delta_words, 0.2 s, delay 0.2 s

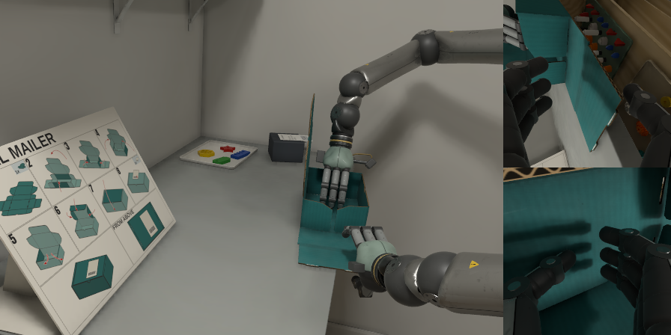R 240 448 1041, -10 92 -38, -21 -39 -90, 24, tips 0 -21 144, 23 21 147, 0 21 146, -23 21 147. L 248 454 778, -8 39 92, 4 92 -39, 76, tips 0 48 145, 23 -47 147, 0 -46 146, -23 -46 146. Base. Camera 1325, 2 33 94, 100 -7 0

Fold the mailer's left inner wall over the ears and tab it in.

R right 2 down 14 near 2 tipnear 1 open 18t500482505i500500500m500500500r500500500 L left 1 up 53 away 6 tipaway 0 open 1t500500500i500500500m500500500r500500500 B500500500
